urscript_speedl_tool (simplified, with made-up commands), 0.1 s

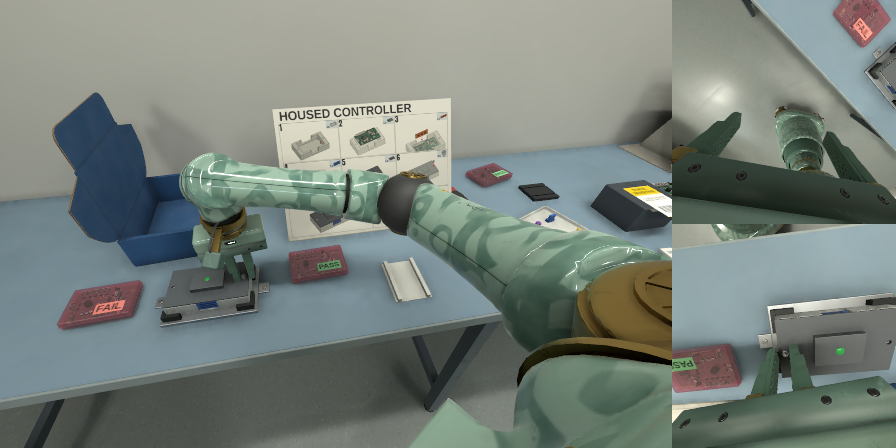R -179 441 355, 1 100 1, -95 1 -30, 16. L -416 254 46, 0 100 0, 78 0 63, 110. Base. Head -39 41. Camera 496, 0 66 75, 100 0 0

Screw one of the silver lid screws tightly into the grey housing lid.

right: speedl(in_tool([0.004, -0.001, 0.001, 0.03, 0.00, -2.15]), a=5)
right: rq_move(218)
left: speedl(in_tool([0.000, 0.000, 0.000, 0.00, 0.00, 0.00]), a=5)
left: rq_move(0)
set_base([0.000, 0.000, 0.00])
set_head([0.00, 0.00])
